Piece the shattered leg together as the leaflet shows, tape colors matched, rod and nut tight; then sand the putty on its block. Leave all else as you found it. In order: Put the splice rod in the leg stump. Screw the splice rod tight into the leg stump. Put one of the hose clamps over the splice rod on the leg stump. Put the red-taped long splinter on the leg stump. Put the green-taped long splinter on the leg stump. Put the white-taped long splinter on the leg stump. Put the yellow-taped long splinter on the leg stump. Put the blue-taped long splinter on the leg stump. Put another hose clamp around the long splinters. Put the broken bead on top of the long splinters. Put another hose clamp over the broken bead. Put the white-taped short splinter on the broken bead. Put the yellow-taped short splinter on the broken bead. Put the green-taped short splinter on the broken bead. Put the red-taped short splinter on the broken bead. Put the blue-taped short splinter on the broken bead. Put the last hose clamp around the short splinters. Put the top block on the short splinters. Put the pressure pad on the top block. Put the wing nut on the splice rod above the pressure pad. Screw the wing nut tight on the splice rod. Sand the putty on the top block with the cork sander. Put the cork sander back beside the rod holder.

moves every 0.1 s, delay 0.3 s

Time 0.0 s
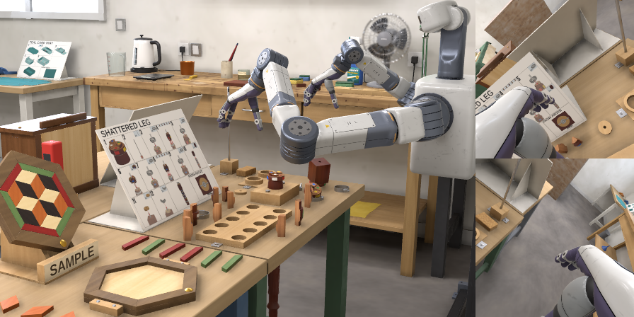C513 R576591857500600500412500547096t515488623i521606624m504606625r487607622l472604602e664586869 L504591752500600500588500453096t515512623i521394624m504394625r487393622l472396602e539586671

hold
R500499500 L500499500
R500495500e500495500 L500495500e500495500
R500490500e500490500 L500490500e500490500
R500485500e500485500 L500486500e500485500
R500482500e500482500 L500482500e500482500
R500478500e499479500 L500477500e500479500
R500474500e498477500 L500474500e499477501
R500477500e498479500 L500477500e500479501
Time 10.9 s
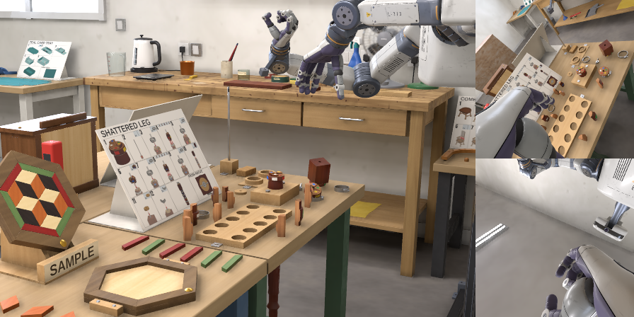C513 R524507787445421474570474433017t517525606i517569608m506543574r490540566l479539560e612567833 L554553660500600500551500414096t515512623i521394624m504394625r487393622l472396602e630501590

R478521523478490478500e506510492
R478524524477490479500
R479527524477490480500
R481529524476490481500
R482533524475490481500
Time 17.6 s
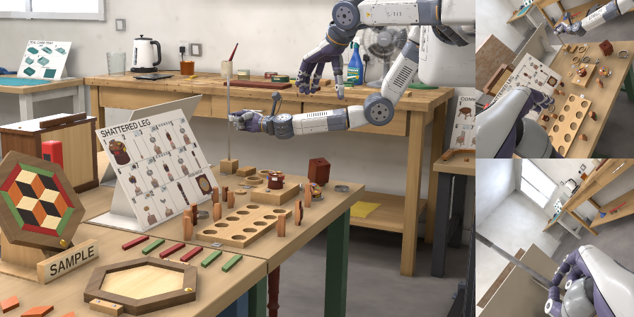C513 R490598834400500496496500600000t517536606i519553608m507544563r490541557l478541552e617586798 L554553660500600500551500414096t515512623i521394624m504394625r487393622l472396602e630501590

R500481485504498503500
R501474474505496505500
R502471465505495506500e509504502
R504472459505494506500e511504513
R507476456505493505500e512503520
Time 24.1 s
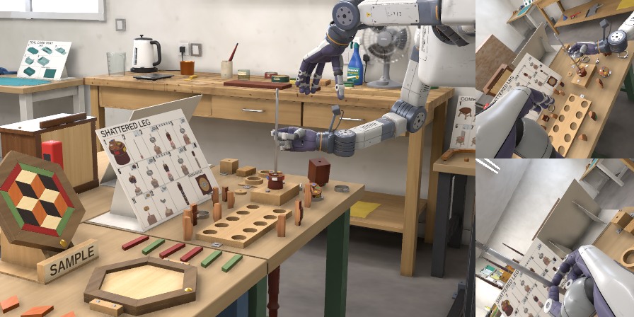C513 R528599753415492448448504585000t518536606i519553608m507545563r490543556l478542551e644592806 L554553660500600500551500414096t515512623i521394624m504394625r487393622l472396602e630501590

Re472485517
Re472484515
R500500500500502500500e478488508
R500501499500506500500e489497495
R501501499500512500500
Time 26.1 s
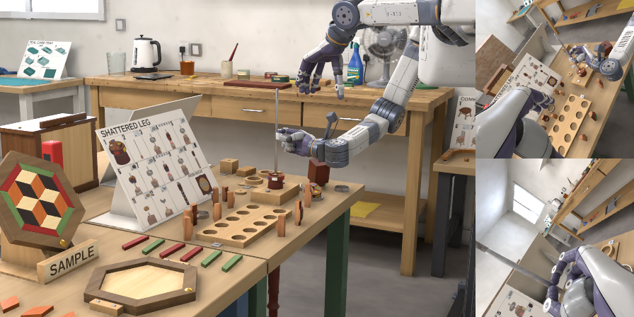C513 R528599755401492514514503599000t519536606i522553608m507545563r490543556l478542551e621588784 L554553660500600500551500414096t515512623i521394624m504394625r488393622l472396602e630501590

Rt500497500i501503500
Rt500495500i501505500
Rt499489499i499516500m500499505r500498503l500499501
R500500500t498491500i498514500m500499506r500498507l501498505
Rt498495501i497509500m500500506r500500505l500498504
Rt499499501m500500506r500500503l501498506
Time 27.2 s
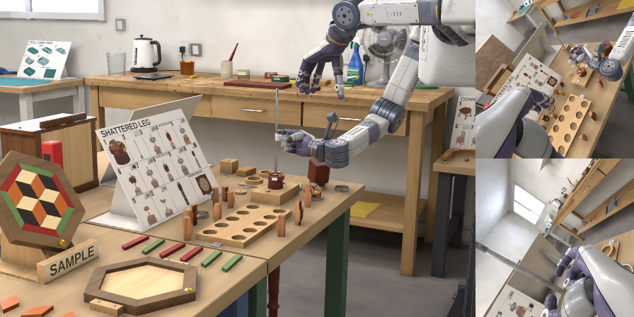C513 R528599755401491514514504599017t517525607i519569608m507544572r490541562l479539558e621588784 L554553660500600500551500414096t515512623i521394624m504394625r488393622l472396602e630501590

hold
Rr500499501
hold
Li501500500r500507501l500501501
Li502500500m501500500r500533498l501518507
Lm502500500r501561474l505549500
Li502500500r502554453l507562474
Lr500528451l505541454
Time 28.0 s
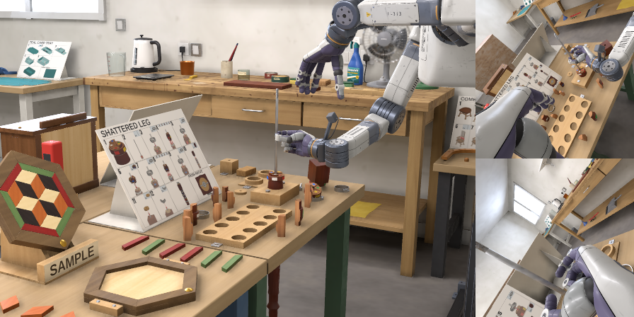C513 R528599755401491514514504599016t518525607i517569608m507543574r490540566l478539560e621588784 L554553660500600500551500414096t515512623i521394624m504394625r488395622l472396602e630501590

Lr501506474l502515462
Lr501501493l500500481
Lr501500498
R502500500 L499501502501499498500t500490501i500514501m500511500r500500496l500499497
R507501499 L498503507504495495500t500488501i500515501m500512500
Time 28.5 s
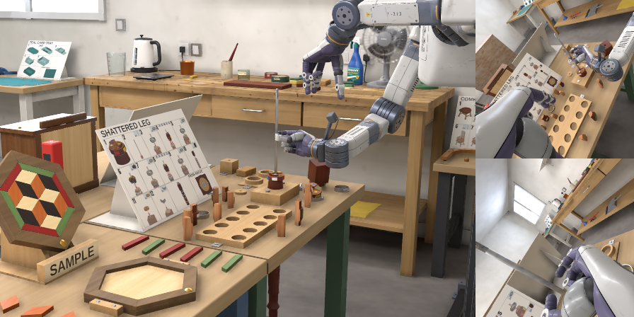C513 R528599755401491514514504599016t518525607i517569608m507543574r490540566l478539560e621588784 L554553660500600500551500414096t515512623i524395624m506394625r489460570l479462567e630501590

R513502498e506503504 L495505513508491491500t500486501i500512500m500512500r500500498
R518502497e508504505 L493506519511487486500t500488500i500511500m500512500
R518501497e510504505 L490507525512485481500t500487500i500512500m500512500
R516501498e510503503 L489508530512484478500t500488500i500512500m500512500
R512501499e507502502 L488507534511484477500t500489500i500512500m500512500
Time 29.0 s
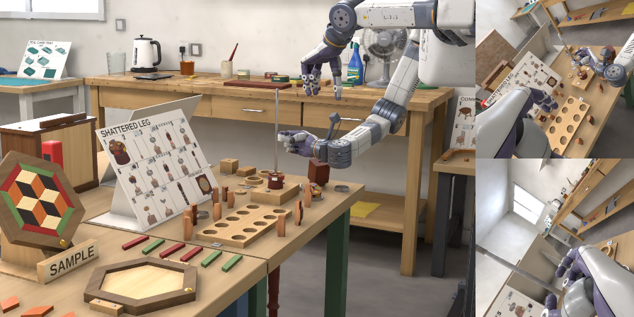C513 R531599754401491514514504599016t518525607i517569608m507543574r490540566l478539560e622589784 L553554663506600506556501417077t515500624i524410625m506406625r490460566l478461560e627504590

R509501499 L488506538510484476500t500490500i500512500m500512500e463535516
R505497502500500503500 L488505542508484474500t500491500i500506500m500512500
R499488508501498508500 L489502544505485474500t500491500i500505500m500505500
R494478514502497514500 L490502545502486475500t500497500i500502500m500504500
R492468519504495520500 L491501546499487475500t500497500
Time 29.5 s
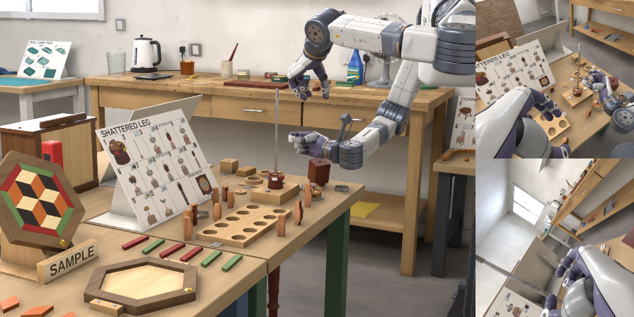C513 R539600753401491514514504599016t518525607i517569608m507543574r490540566l478539560e626590786 L549557680538587532576490436040t515482624i524429626m506425625r490460566l478461560e610523595

R493461522505494524500e486491531 L492500547496487476500t500496499i499503499m500504499r500500499l501500499
R496457522505492527500e485489534 L493499547494487477500t500498500i500501500m500501500
R499455521506490527500e490490532 L494499547491487478500
R502454519508489527500e496491531 L495500546488487479500i500499500
R505454516509488527500 L496500544486486482500l500500501
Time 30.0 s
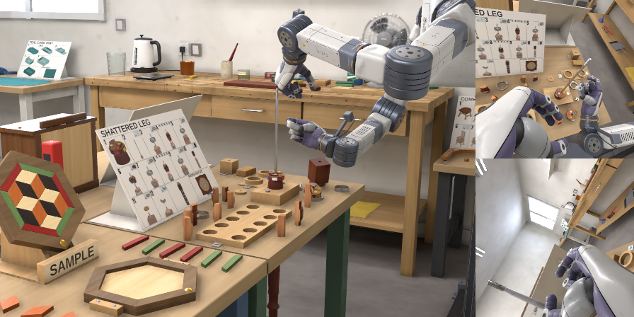C513 R537586760407465507506501600016t517525606i517569608m507543574r490540566l478539560e623589796 L545557704563562547578455455025t515474624i524434625m506433625r490460566l479461560e589536611

R509454514510486527500 L496500542484484484500r500500501
R513457511512484526500 L496500540482483487500
R516458509513484525500 L496500538480483489500
R519462506514483524500e488474536 L496500535479482492500
R521465504516483522500 L495500531479480496500
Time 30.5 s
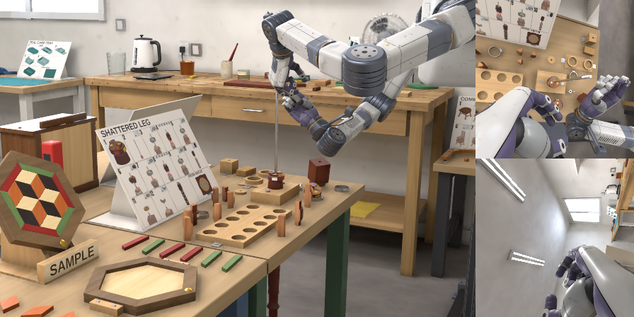C513 R539561768435426482488487598016t517525606i517569608m507543574r490540566l478539560e619582813 L543556727570549552563424487025t515473625i523434625m506434625r490460566l479461560e570536632

R522469502518482520500 L494500527478479499500
R524472501520482519500 L493499523478478502500e486476539
R526477500521482518500 L492497520479478505500e489474537
R526482499522483516500 L491496516482478507500e492470531
R526486498524484514500 L490495512484480508500e494468529
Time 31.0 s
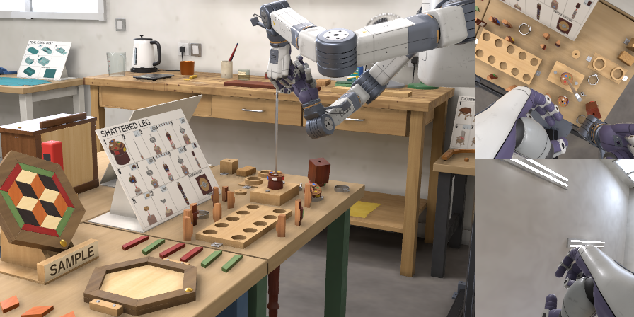C513 R551541770479418447471453584016t517525606i517569608m507543574r490540566l478539560e614569832 L540557745558561554549421536025t515473625i523434625m506434625r490460566l479461560e558527654

R526490497526484512500 L490494508486483508500e496467525
R526495498527485510500 L492494506489486508500e499468520
R524499499528487509500 L493494505492488507500e501468514
R523502501529488507500 L494494503494490507500e501476513
R521505502530490506500 L495495502495492505500e501486511
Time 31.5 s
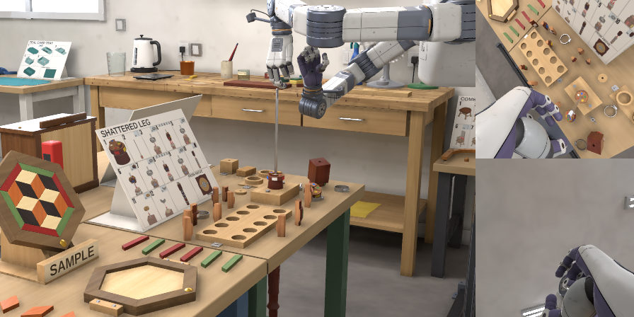C513 R566533768520446418468417546016t517525606i517569608m507543574r490540566l478539560e614552848 L534556752531582548536444574025t515473625i523434625m506434625r490460567l479461560e554512671

R519510504531492505500 L497499501497495504500e500494509
R516513506532494504500 L498504500
R513515509533497502500 L500509500
R511516511532499502500 L500511500
R509516515532501502500 L500510500
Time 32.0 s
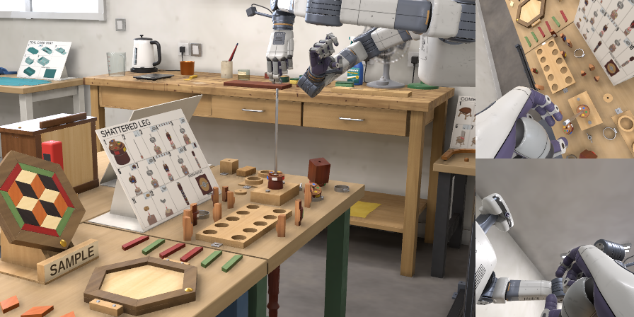C513 R579537768541496409475404493016t517525606i517569608m507543574r490540566l478539560e620534859 L530554754514590542528456585025t515473625i523434625m506434625r490460567l479461560e555502677

R506517518532504501500 L500507500499500500500
R503517522532506501500 L500504500
R501516525531508501500 L500502500
R499514528530510501500
R497513531530513502500
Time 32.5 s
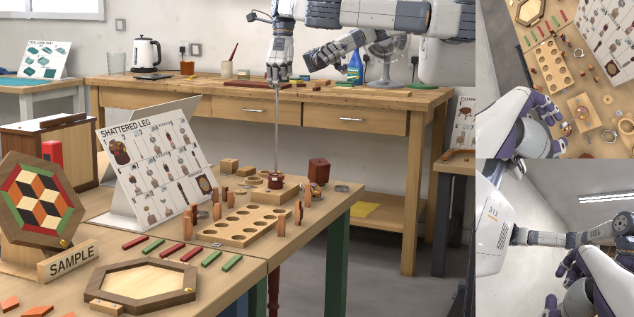C513 R584547775541547422476423441016t517525606i517569608m507543574r490540566l478539560e632520867 L530558754513590542528456585025t515473625i523434625m506434625r490460567l479461560e554504677

R495510534529514503500
R493507538528516504500
R492503539527517504500
R493499540525518505500
R493497537521517506500
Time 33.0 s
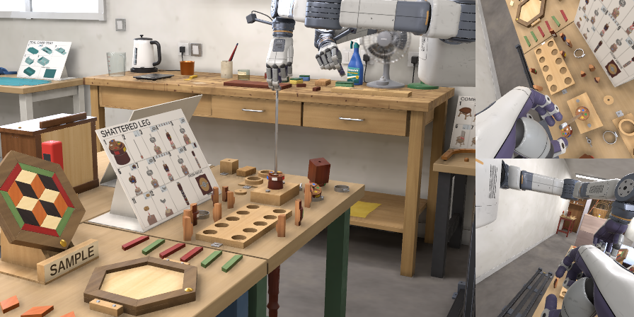C513 R583556791528583451463463415016t517525606i517569608m507543574r490540566l478539560e648511870 L530559754513590541528456586025t515473625i523434625m506434625r490460567l479461560e554504677

R494495534518515507500
R495493529516513506500
R496492525513511505500
R497493520510509504500
R497494516507507504500
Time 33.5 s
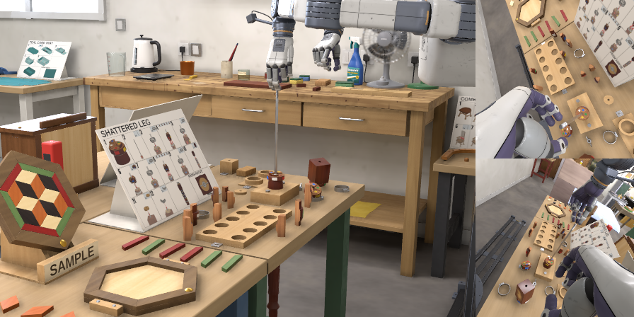C513 R579556812509598483439492421016t517525606i517569608m507543574r490540566l478539560e663510870 L530559754513590541528456586025t515473625i523434625m506434625r490460567l479461560e554504677

R498495510505504503500
R499497505503502502500
hold
hold
L500504500t500496500i500504500m500504500
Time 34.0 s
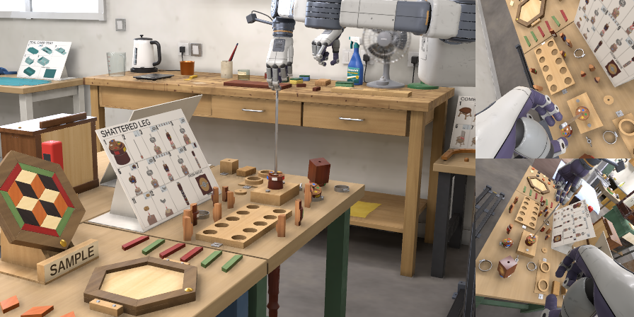C513 R577553823500600499428500431016t517525606i517569608m507543574r490540566l478539560e668510870 L530559754513590541528457586025t515473625i523434625m506434625r490460567l479461560e554504677

L500508501t501492498i500503499m500504498r500500499l500500499
L500511501t500497500i500503500m500503500
L500511501t500492498i500503500m500504499
L500510500t499501501i500501501m500500501
L500507500t500494498i500502499m500503499
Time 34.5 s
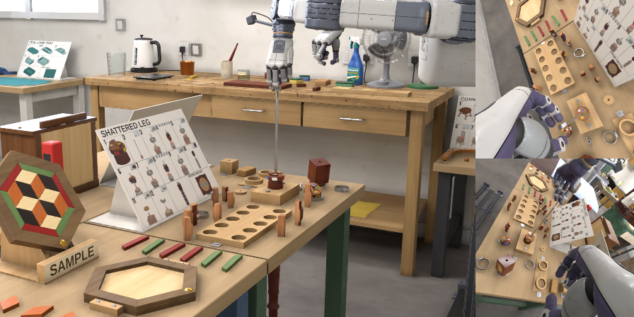C513 R577553823500600500428500431016t517525606i517569608m507543574r490540566l478539560e669510870 L530560754513590541528457586018t515470624i523436625m506437625r490460566l479461560e554505677

Lt500504501i500499500m501498501l500500501
hold
Lm500498501
hold
hold
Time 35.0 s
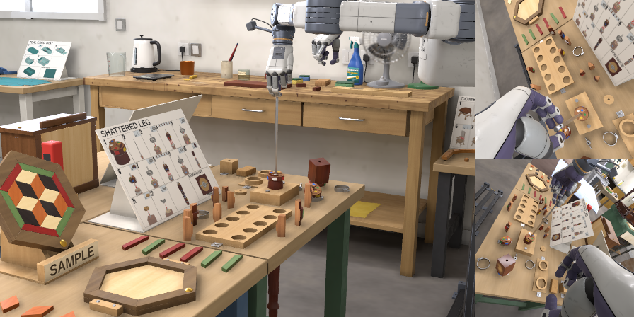C513 R577553823500600500428500431016t517525606i517569608m507543574r490540566l478539560e669510870 L530564754513590541528457586011t515465623i523439625m506439625r490460566l479461559e554507677

Lt500495500i500504500m500506500
hold
Lt500495500i500504500m500506500
Lt500496500i500504500m500506499
Lt500496500i500504500m500506500
Lt500496500i500505500
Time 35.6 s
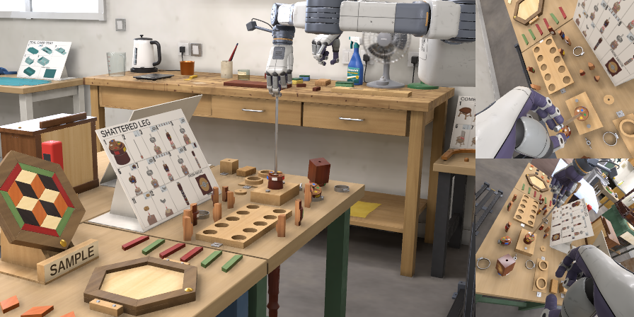C513 R577553823500600500428500431016t517525606i517569608m507543574r490540566l478539560e669510870 L530564754513590541528457586010t515466624i523440625m506442626r490460566l479461560e554507677

Lt500499500i500501500m500501500
Lt500495498i499502499m500502498l500500499
Lt501491496i499504498m500504497r500500497l500500497
Lt501490496l501500497
L500500500500506500500t500493498i499503499m500503499r500500497
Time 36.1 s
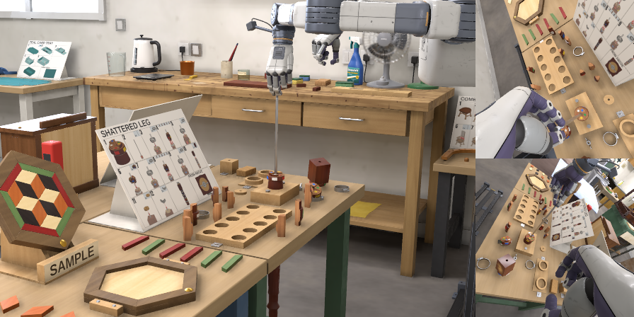C513 R577553823500600500428500431016t517525606i517569608m507543574r490540566l478539560e669510870 L530564754513590541528457586002t515463625i524444626m506447626r490460566l478461560e554507677

L499500500500518500500r500500497l501499498
L498500501500533500500l501500498
L497500502500547499500r500500497l500500498e500497494
Re500503500 L497500502500554499500t500493498i500504499r500500497l500500498
L498500503501557500500e500498492
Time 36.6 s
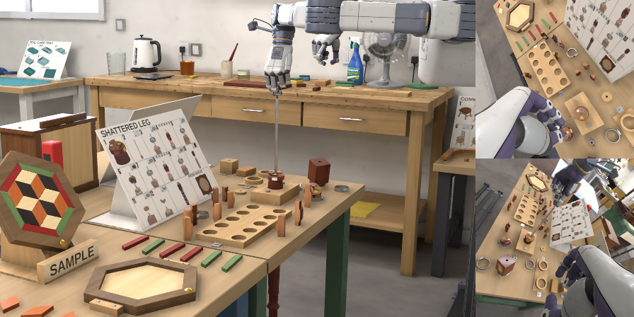C513 R577553823500600500428500431016t517525606i517569608m507543574r490540566l478539560e669510870 L530564754520590538542457580000t515461624i523444625m506449625r490460561l479460556e554507677

L499500504501557500500t500492497i499505498m499503498r500499498l500499498
L499500504500557500500t500491497l500499498
R500501500 L499500504500557500500t500490497i499505498m500504498e500501499
L500500504501557500500r499499499l500499499e500501499
L501500504501557500500l500499499
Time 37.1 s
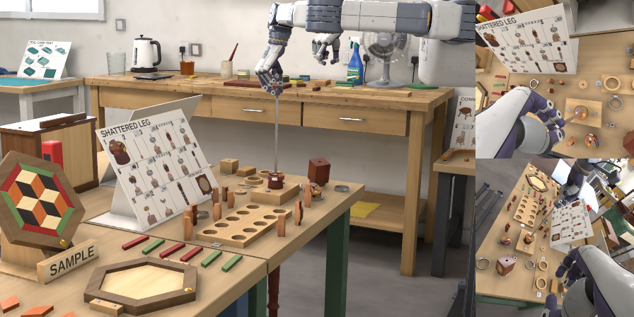C513 R577553823500600500428500431016t517525606i517569608m507543574r490540566l478539560e669511870 L530564754544590505589456510000t516459624i524446625m506450624r491460558l479460553e554507674

L502500504501557500500r500499499
L502500504500558500500
L503500504500557500500r500498499e500506506
L504500503500558500500e500503508
L504500502500557499500
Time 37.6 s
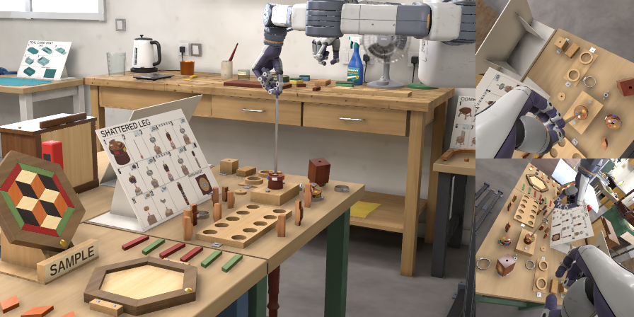C513 R577553823500600500428500431016t517525606i517569608m507543574r490540566l478539560e669511870 L530564754527590465555456429000t516459624i524447625m506450624r490459556l478458551e554509674

L505500502500558499500
L505500501500557499500
L505500500500557499500e500502511
L505500499500557499500e500500510
L505500499499558500500e501499507
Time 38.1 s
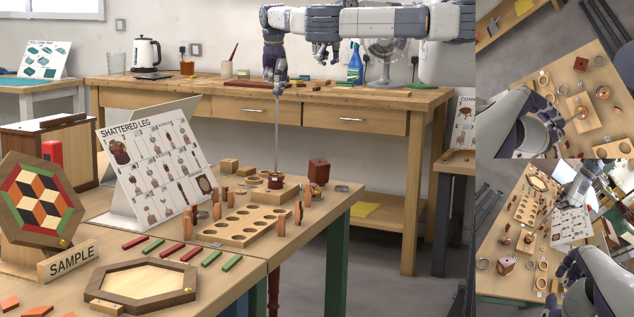C513 R577553823500600500428500431016t517525606i517569608m507543574r490540566l478539560e669511870 L530564754484590459468456416000t516459624i524447625m506450624r490457556l478458551e554512678

L504500498499558500500e501501506
Re500499500 L503500498499557499500e501499505
L503500497499557499500
L502500497499558499500
L501500497499557500500e500495498
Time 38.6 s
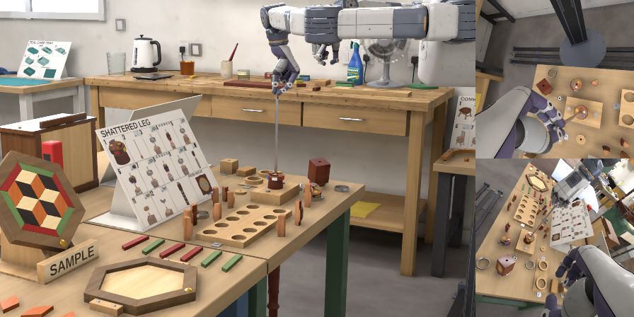C513 R576553823500600500428500431016t517525606i517569608m507543574r490540566l478539560e669511870 L530565754456590492412456483000t516459624i524447625m506450624r490457556l478458551e554513682

L501500497499551500500
R501500500 L501500498499538500500
L501500498499524499500
L501500499499511500500
hold
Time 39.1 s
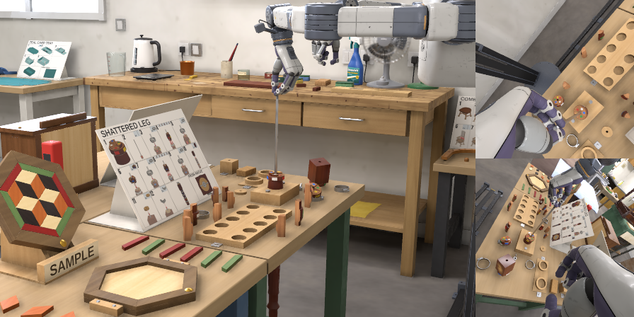C513 R577553823500600500428500431016t517525606i517569608m507543574r490540566l478539560e669511870 L530565754468589531436455562000t516459624i524447625m506450624r490457556l478458551e554511681

L502500499
hold
Lt500491496i499503499
Lt499495497i499500499m500499499r500501502l500501501
Lt499503499i500495500m500492500r500501503l500501502
Lt499508501i500492501m500488501r500502508l501502507
Lt498509501i500492501m500488502r500501505
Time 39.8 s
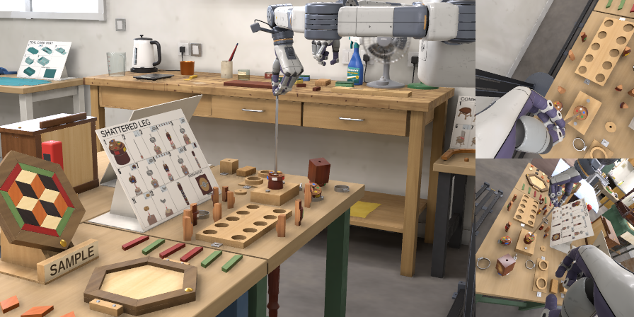C513 R577553823500600500428500431016t517525606i517569608m507543574r490540566l478539560e669511870 L530565754473590535446456572000t517459624i524446624m506450624r490457556l478458551e554511681

Lt499507501i500494501m500491502
Li500498500m500498500r500500502l500500502
Lt500501500
L500500500500498500500i500501500r500500502
L501500501500488500500m500501500r500500502
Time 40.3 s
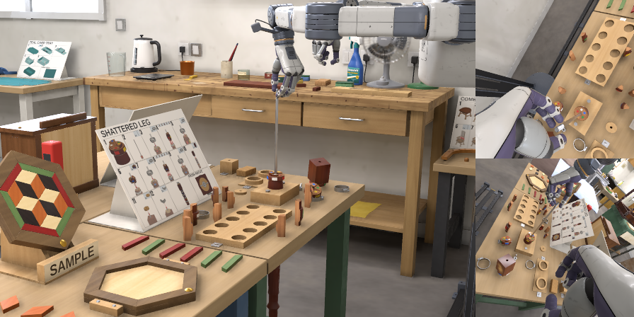C513 R577553823500600500428500431016t517525606i517569608m507543574r490540566l478539560e669511870 L530565754473590535446456572017t515468624i524437625m506436625r490459563l479460558e554511681

L501500501500475500500
L502500502500460500500r500501501e500501504
L501500503500449500500
L501500504500444500500
L501500504501443500500e500502498
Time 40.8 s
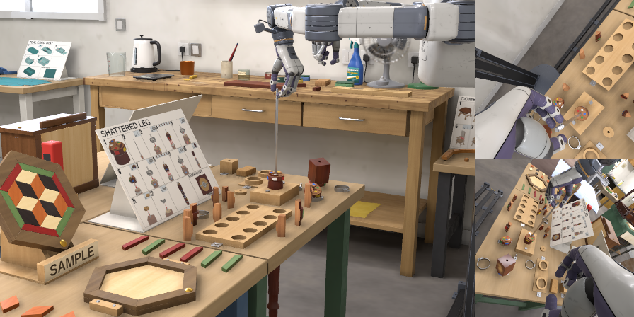C513 R577553823500600500428500431016t517525606i517569608m507543574r490540566l478539560e669511870 L530565754466590527430456556016t515469624i524438625m506438625r490459566l478460559e554512682

L500500504501443500500
L499500503500443500500
L498501503500442500500
L498500502500442500500e499499493
L497500502501443500500
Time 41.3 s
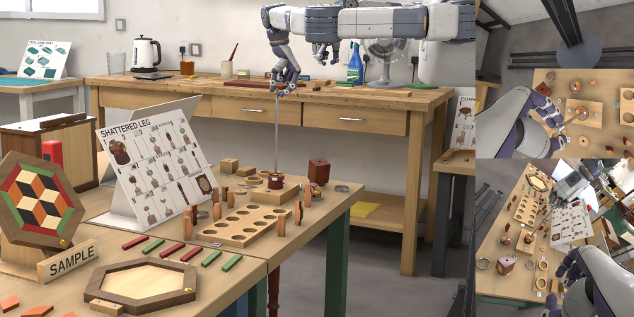C513 R577553823500600500428500431016t517525606i517569608m507543574r490540566l478539560e669511870 L530565755458590486415456472016t515469624i524438625m506438625r490460566l479460559e555512682

L497499501501443501500e499493488
L497500501500444500500
L496499500500443500500
L497500500500443500500
L497500499500443501500e500492491
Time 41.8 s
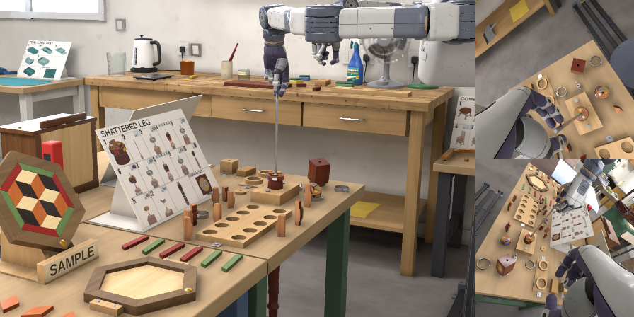C513 R577553823500600500428500431016t517525606i517569608m507543574r490540566l478539560e669511870 L530565754490590457480456412016t515469624i524438625m506438625r490460566l479460559e554512679

L497500498500443500500
L497500497500442500500
L498500497500443500500e500494497
L498500497500443500500
L499500497500443500500e500494501
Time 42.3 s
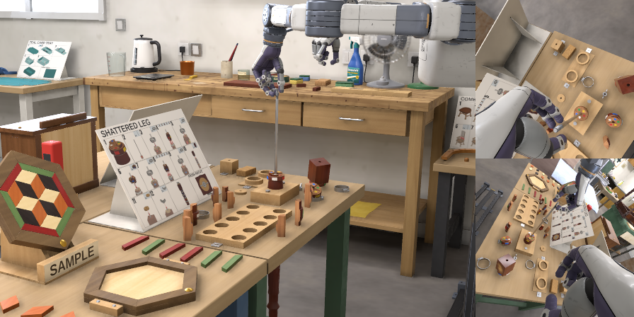C513 R577553823500600500428500431016t517525606i517569608m507543574r490540566l478539560e669511870 L530565754532590470564456438016t515469624i524438625m506438625r490460566l479460559e554509674

Re499502500 L500501497500443500500
L501499497500443500500
L502500497500443500500e500497506
L502500497499443500500
L503500498499445500500
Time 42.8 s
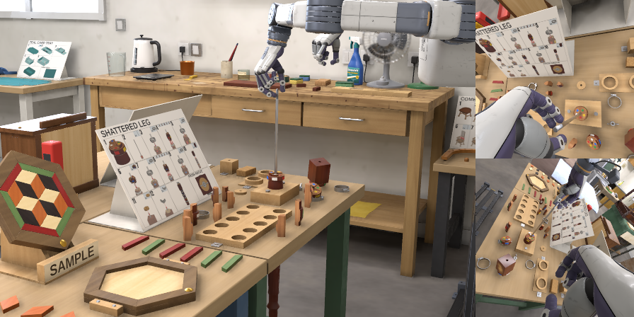C513 R577553823500600500428500431016t517525606i517569608m507543574r490540566l478539560e669511870 L530565754543590511587456522016t515469624i524438625m506438625r490460566l479460559e554507674

L502500499500455500500
L501500499500469500500
L501500499500484500500
L501500500500494500500
L500500500
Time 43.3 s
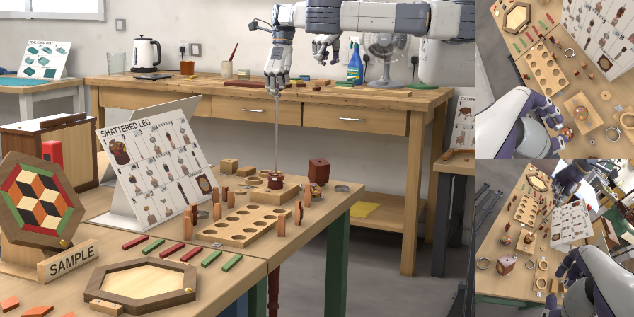C513 R577553823500600500428500431016t517525606i517569608m507543574r490540566l478539560e669511870 L530564754517590541536456582016t515469624i524438625m506438625r490460566l479460559e554507677

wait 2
Lt500495500i500505500m500505500
hold
Lt500495500i500505500m500505500
Lt500496500i500505500m500505500
Lt500496500i500506500m500505500
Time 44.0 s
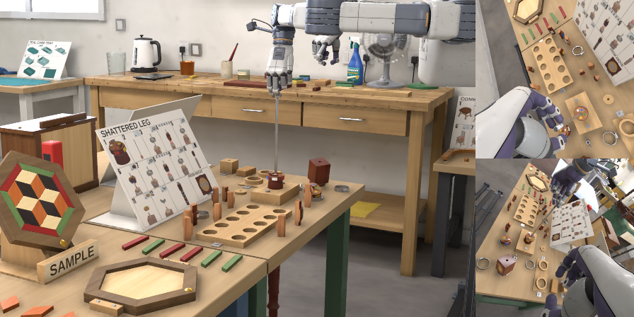C513 R577553823500600500428500431016t517525606i517569608m507543574r490540566l478539560e669511870 L530565754513590542528456585014t515468624i524439625m506439625r490460566l479460559e554508677

Lt500496500m500505500
Lt500498499i499502499m500501499
Lt500494498i499503498m500502498r500500499
Lt501490496i498505497m499504497r500500497l500500497
Lt501489496i498506498l501500497
